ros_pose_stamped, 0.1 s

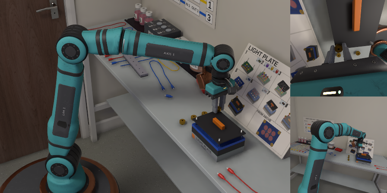R 648 -313 112, 0 0 -100, -98 -20 0, 24. Base. Camera -118 -1504 1110, 30 77 -56, 93 -37 -2
pose: {position: {x: 0.6480, y: -0.3134, z: 0.1124}, orientation: {x: -0.775, y: 0.632, z: -0.001, w: 0.001}}
gripper: {position: 0.0236}
base: {forward: 0.0000, left: 0.0000, turn_left: 0.000}

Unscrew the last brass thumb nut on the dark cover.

pose: {position: {x: 0.6474, y: -0.3129, z: 0.1127}, orientation: {x: -0.916, y: 0.400, z: 0.000, w: 0.001}}
gripper: {position: 0.0000}
base: {forward: -0.0001, left: 0.0001, turn_left: 0.000}
